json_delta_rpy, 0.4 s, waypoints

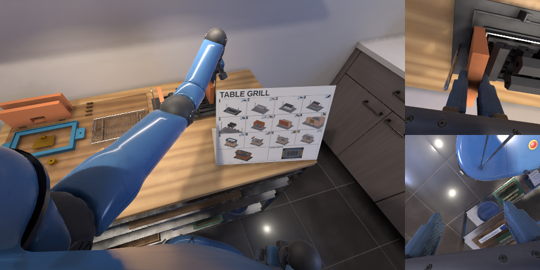R 175 -214 780, 0 0 -100, 0 100 0, 94. L 783 152 1002, 22 13 -97, -51 86 0, 19. Base. Camera 102 17 1529, 57 14 -81, 24 -97 0

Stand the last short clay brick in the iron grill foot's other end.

{"right": {"position": {"x": -0.2, "y": 0.0, "z": 0.0}}, "left": {"position": {"x": 1.9, "y": 0.4, "z": -8.3}, "rotation": {"roll": 0.4, "pitch": 0.6, "yaw": 0.0}, "grip": 0.11}, "base": {"forward": 0.1, "left": 0.1, "turn_left": 0.0}}
